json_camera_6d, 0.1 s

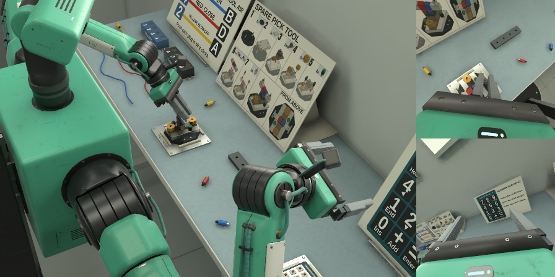R 233 64 1112, 73 -6 68, 47 78 -42, 110. L -64 -72 1867, 56 74 38, -32 61 -73, 10. Base. Camera 2125, -2 -77 -64
{"right": {"position": [0.233, 0.064, 1.112], "rotation": [0.502, -0.628, -0.595, 0.467, 0.775, -0.425], "gripper": 0.110}, "left": {"position": [-0.064, -0.072, 1.867], "rotation": [0.765, -0.285, -0.577, -0.320, 0.609, -0.725], "gripper": 0.010}, "base": [0.000, 0.000, 0.000]}

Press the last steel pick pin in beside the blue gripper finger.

{"right": {"position": [0.233, 0.064, 1.112], "rotation": [0.502, -0.627, -0.595, 0.467, 0.776, -0.423], "gripper": 0.110}, "left": {"position": [-0.063, -0.069, 1.869], "rotation": [0.765, -0.284, -0.577, -0.320, 0.610, -0.725], "gripper": 0.000}, "base": [0.000, 0.000, 0.000]}
